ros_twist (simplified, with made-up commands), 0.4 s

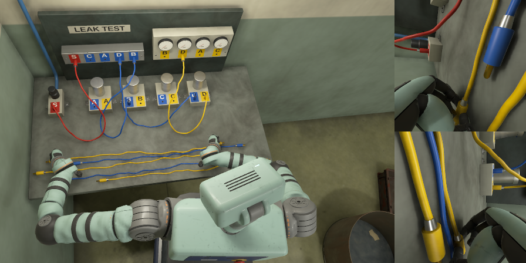R 438 -76 2, 16 -61 -78, 97 25 0, 4, tips 11 27 89, 15 50 92, 5 36 59. L 313 673 1, -11 54 -83, -98 -20 0, 0, tips 15 -28 90, 16 -49 91, 5 -29 67. Base. Camera -115 221 1340, 41 -13 -90, 0 -99 14

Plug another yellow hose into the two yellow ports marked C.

right_twist: {linear: {x: 0.000, y: 0.000, z: 0.000}, angular: {x: 0.00, y: 0.00, z: 0.00}}
right_gripper: {position: 0.000}
right_thumb: {thumb_x: 0.000, thumb_y: 0.000, thumb_z: 0.000}
right_index: {index_x: 0.000, index_y: 0.000, index_z: 0.000}
right_middle: {middle_x: 0.000, middle_y: 0.000, middle_z: -0.009}
left_twist: {linear: {x: 0.000, y: 0.000, z: 0.000}, angular: {x: 0.00, y: 0.00, z: 0.00}}
left_gripper: {position: 0.000}
left_thumb: {thumb_x: 0.000, thumb_y: 0.000, thumb_z: 0.000}
left_index: {index_x: 0.000, index_y: 0.000, index_z: 0.000}
left_middle: {middle_x: 0.000, middle_y: 0.000, middle_z: 0.000}
cmd_vel: {linear: {x: 0.000, y: 0.000}, angular: {z: 0.000}}
